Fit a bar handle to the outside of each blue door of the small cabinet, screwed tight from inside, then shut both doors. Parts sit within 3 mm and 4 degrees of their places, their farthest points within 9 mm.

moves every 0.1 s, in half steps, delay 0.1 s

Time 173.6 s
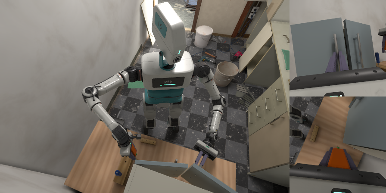C556 R461745306513598487487489401042e410675375 L550730279439474425423500563012e622748396

R438510485518526516500 L484500455
R457506490511520511500 L496500466
R472502494507512508500 L502500474
R485500496504506505500 L506500479
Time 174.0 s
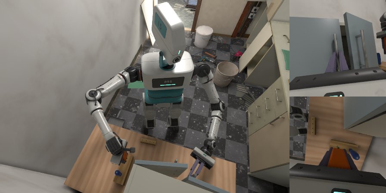C556 R449748303502600499471500404042e414675371 L544730271437474427425500566012e617746389

R494498498502504504500 L511500483
R498498499 L513500487
hold
hold
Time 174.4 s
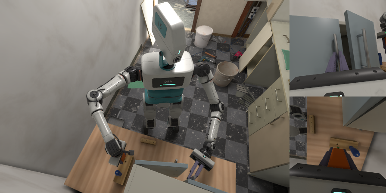C556 R447748303500600500468500405042e415675370 L543730270436474427425500566012e616746388

hold
hold
R500500497
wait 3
L501502498500500500500
hold
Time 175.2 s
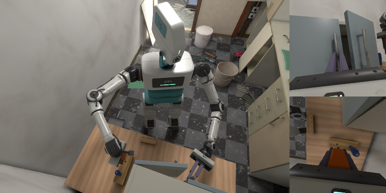C556 R447748303500600500468500405042e415675370 L543730270436474427425500566012e616746388

hold
hold
L500500500500500500500
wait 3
L500500500500500500510
L500500500500500500509
hold
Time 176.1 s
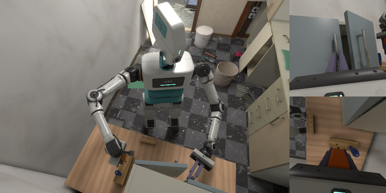C556 R447748303500600500468500405042e415675370 L543730270436474428425500566012e617746388

hold
hold
hold
R502500501 L506502502
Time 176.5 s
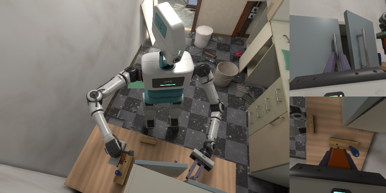C556 R447748303500600500468500405042e415675370 L543730270436474428425500566021e616746388

R502512501500500497500 L523506510501496498500
R502524504498500496500 L540512523
R501532506 L548518542503498500500
R500536503 L540526553508496496500
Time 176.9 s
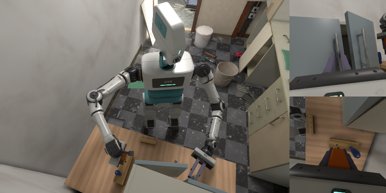C556 R447752303502600499468500405042e414677371 L548731274437474427424500566022e622747394

R503538500 L494530551523494487500
R503538500500500500500 L441520551533494483500
R500536500 L424504560532494482500
R500536500 L434494566527494481500
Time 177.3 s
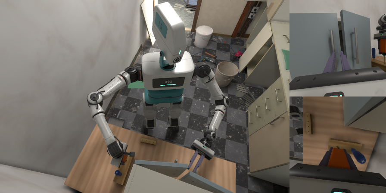C556 R448761304502600500468500405042e414681370 L543736286439494421421496562021e631742398

R501534498 L450482555522494481500e517458468
R501530498 L462474539516494482500
R501522498 L473474522511496486500
R500516500 L484480511505498491500
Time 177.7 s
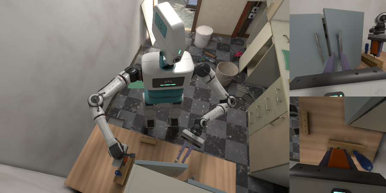C556 R448768304502600500468500405042e414683369 L533732296443512419418497557021e633736393

R500510500 L491488505502498494500
R500506500 L495492504
hold
hold
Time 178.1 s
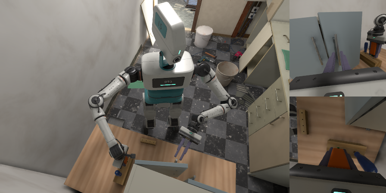C556 R448771304502600499469500405042e414685369 L530729298445517418417500556021e632733388

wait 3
L501500498
hold
hold
R500500500500500500524 L500498500500500500486
R500502500
L500500500
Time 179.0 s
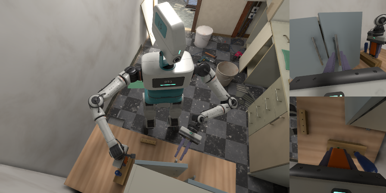C556 R448771304502600500468500405042e414685369 L531728298445517418417500556021e632733388

hold
hold
R500500500
hold
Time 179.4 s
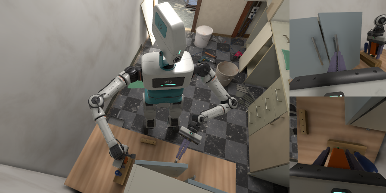C556 R448771304502600499469500405066e414685369 L531729298445517418417500556004e632733388

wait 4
R500488500 L496500492
R500470500 L490502480
R500444500 L488504470
R500420500 L490504464
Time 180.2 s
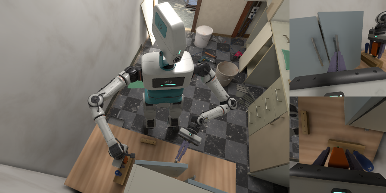C556 R448766304502600499468500405066e414684370 L529729295445517418417500556004e631733387

R500404500e501454508 L492502461
R500396500 L490502460
R498402499 L488502463
R498416499 L493502467
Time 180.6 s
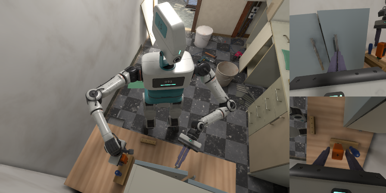C556 R448745304502600499468500405066e414675371 L528729286445517418417500556004e627731382

R500436500 L497500475
R502458501 L499500482
R500476500 L498500486
R498486499 L498500486
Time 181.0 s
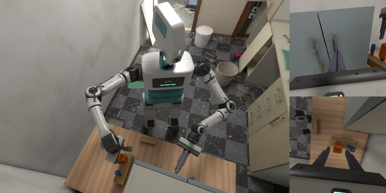C556 R448732304502600499469500405066e415670372 L527729281444517419417500556003e625730379

hold
R498500496
hold
R500502497
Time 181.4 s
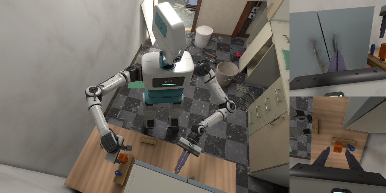C556 R448730304502600499468500405066e415669372 L527729281444517419418500557003e625730379

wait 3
R498506496
hold
hold
L501500488500498500540
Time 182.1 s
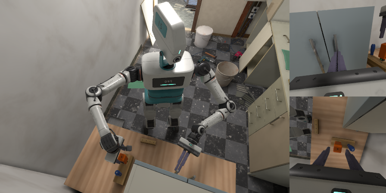C556 R448731304502600499468500405066e416669372 L527729281444517419418500557003e625730379

L509498502500498500540
L521494521500498500540
L537488554500500500540
L551482575500500500519
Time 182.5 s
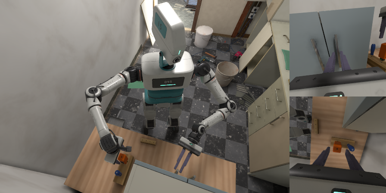C556 R447731303502600500468500405066e415669372 L530729285445517419417500556041e631729383

L552484577e561490559
L546486568e555488557
L533490548e538488542
L521494531
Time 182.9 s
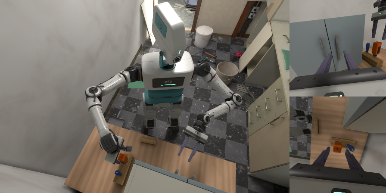C556 R448731303502600500468500405066e415669372 L541725300445517418417500556050e642726394

L513496520
L507498510
hold
hold
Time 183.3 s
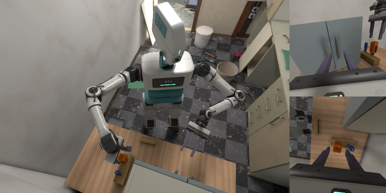C556 R448731303502600500468500405066e415669372 L543724304445517418417500556050e644725397

L500500500
hold
hold
hold
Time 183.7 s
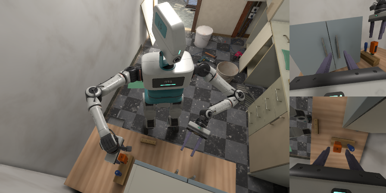C556 R448731303502600499468500405066e415669372 L543724304445517419417500556050e644725397

hold
hold
hold
hold
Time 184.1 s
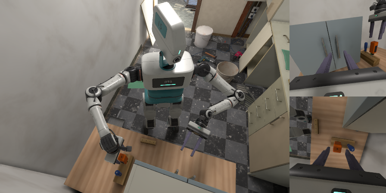C556 R448731303502600499468500405066e415669372 L543724304445517419417500556050e644725397

done
